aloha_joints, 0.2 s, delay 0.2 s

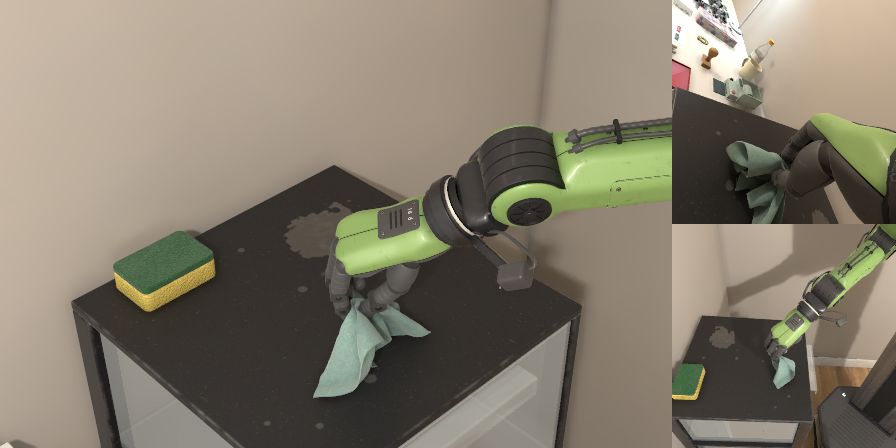R joints -17 22 103 -38 7, 429 -311 71, 20 -26 -94, 98 8 18, 0, tips 19 43 123, 21 58 126, 5 48 126, -12 47 122. Torso joints 938. Camera 404 523 768, 4 -81 -58, -100 -4 -2
[-0.289, 0.380, 1.793, -0.671, 0.119, 0.00, 0.019, 0.043, 0.123, 0.021, 0.058, 0.126, 0.005, 0.048, 0.126, -0.012, 0.047, 0.122, 0.938]

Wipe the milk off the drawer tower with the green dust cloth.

[-0.284, 0.276, 1.677, -0.568, -0.039, 0.00, 0.016, 0.050, 0.120, 0.020, 0.049, 0.123, 0.004, 0.043, 0.123, -0.012, 0.048, 0.122, 0.939]
